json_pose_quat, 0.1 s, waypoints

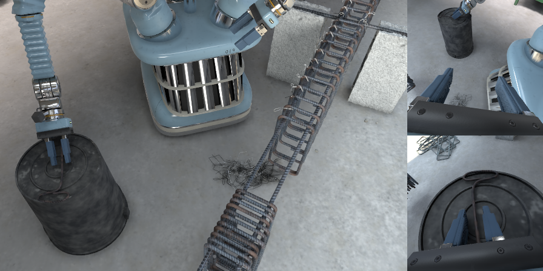R 510 -544 368, 79 -3 -62, -5 -100 0, 30. L 379 46 605, -4 -77 -64, -99 13 -9, 80. Camera 1215 -288 1275, -59 16 -79, 27 96 0
{"right": {"position": [0.510, -0.544, 0.368], "rotation": [0.009, 0.898, -0.022, 0.439], "gripper": 0.030}, "left": {"position": [0.379, 0.046, 0.605], "rotation": [0.290, 0.582, -0.694, 0.311], "gripper": 0.080}}

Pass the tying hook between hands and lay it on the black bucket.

{"right": {"position": [0.505, -0.543, 0.406], "rotation": [0.009, 0.901, -0.017, 0.434]}, "left": {"position": [0.379, 0.047, 0.605], "rotation": [0.294, 0.581, -0.694, 0.309]}}
